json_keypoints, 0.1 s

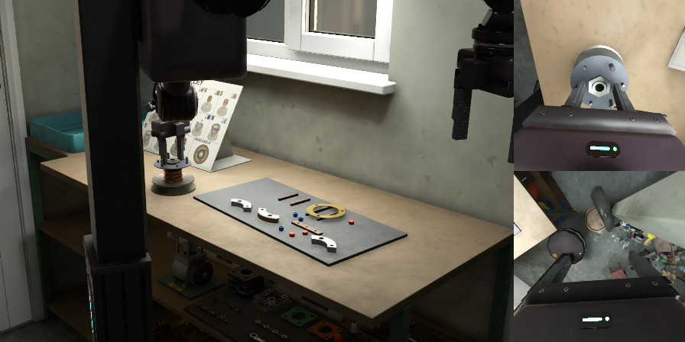R 343 -494 1227, 0 0 -100, 0 -100 0, 110. L 136 633 896, 1 0 -100, 90 44 0, 52. Base. Camera -236 -1201 1466, 31 90 -31, 94 -33 0
{"right": {"points": [343.4, -494.4, 1347.1, 343.1, -429.3, 1227.2, 343.2, -559.3, 1227.1]}, "left": {"points": [135.0, 633.2, 1016.4, 168.0, 648.7, 896.6, 103.5, 616.7, 896.3]}, "base": [0.0, 0.0, 0.000]}

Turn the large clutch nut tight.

{"right": {"points": [343.4, -494.4, 1347.1, 343.2, -429.3, 1227.1, 343.3, -559.3, 1227.1]}, "left": {"points": [135.0, 633.7, 1016.9, 149.9, 640.4, 896.9, 121.3, 626.2, 896.8]}, "base": [0.0, -0.1, 0.000]}
